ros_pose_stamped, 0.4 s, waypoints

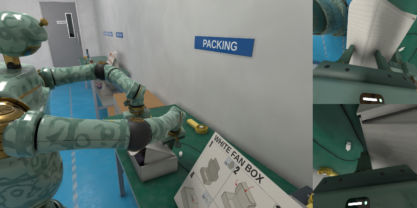R 628 -31 63, 7 34 -94, -100 2 -7, 0. L 476 -8 154, -3 0 -100, 100 -1 -3, 63. Base. Camera 259 -729 605, 37 85 -37, 91 -41 -2
right_pose: {position: {x: 0.6282, y: -0.0312, z: 0.0627}, orientation: {x: -0.693, y: 0.699, z: 0.097, w: 0.148}}
right_gripper: {position: 0.0000}
left_pose: {position: {x: 0.4764, y: -0.0080, z: 0.1544}, orientation: {x: -0.712, y: -0.702, z: 0.008, w: 0.010}}
left_gripper: {position: 0.0628}
base: {forward: 0.0000, left: 0.0000, turn_left: 0.000}

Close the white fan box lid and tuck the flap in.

right_pose: {position: {x: 0.6267, y: -0.0315, z: 0.0600}, orientation: {x: -0.693, y: 0.699, z: 0.097, w: 0.147}}
left_pose: {position: {x: 0.4768, y: -0.0076, z: 0.1368}, orientation: {x: -0.701, y: -0.692, z: -0.122, w: -0.124}}
left_gripper: {position: 0.0450}
base: {forward: -0.0002, left: 0.0000, turn_left: 0.000}
